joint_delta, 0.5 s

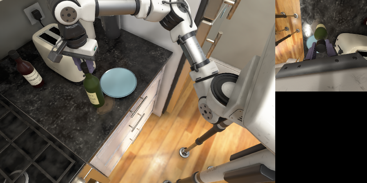R joints 32 118 -74 90 118 -105 135, 694 164 254, 1 0 -100, 94 35 1, 30. Torso joints 628. Camera 337 389 703, 28 -46 -84, -83 -55 3

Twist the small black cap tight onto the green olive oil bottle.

R503500503505501501508525
